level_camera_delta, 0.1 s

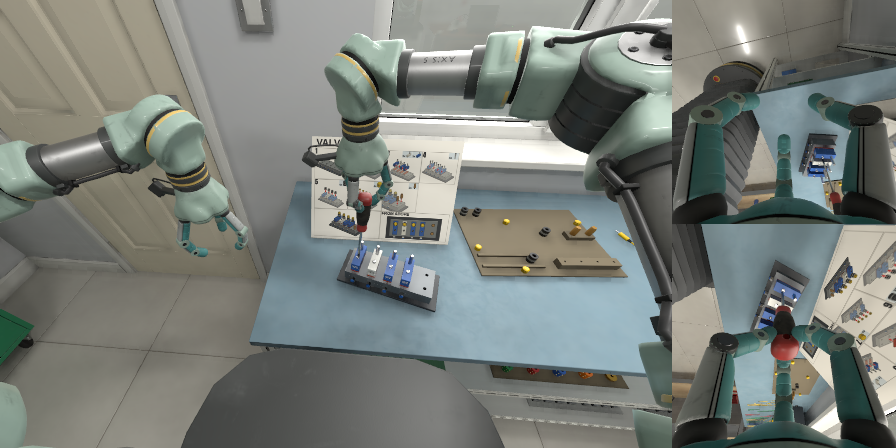R 56 353 407, 10 99 3, 42 -7 91, 21, tips 0 -18 145, 17 9 146, -16 9 145. L -238 413 353, 0 100 1, -24 0 97, 63, tips 0 39 147, 34 -20 147, -34 -20 146. Base. Head 5 46. Camera 1393, 0 72 69, 100 0 0

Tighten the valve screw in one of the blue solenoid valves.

R499497497503500500485t500513494i482489490m519491489 L500500500i500500500m500500500 B500500500
